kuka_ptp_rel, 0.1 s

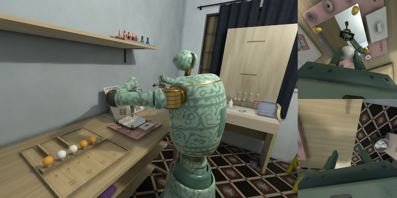R joints 80 62 -58 117 135 -134 82, 457 -305 144, 0 -1 -100, 34 -94 1, 62. L joints 96 29 -78 106 130 -124 -8, 481 99 135, -1 0 -100, -79 61 1, 36. Torso joints 230. Base. Camera -184 871 500, 54 -80 -26, -82 -57 5

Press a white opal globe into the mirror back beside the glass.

R: PTP_REL {A1 0.28, A2 0.03, A3 -0.08, A4 0.08, A5 0.25, A6 -0.12, A7 0.19}
L: PTP_REL {A1 0.46, A2 -4.88, A3 -0.33, A4 -3.56, A5 -0.29, A6 -0.08, A7 0.74}
L: GRIP(26.1)
SET_torso({t1 -0.9})
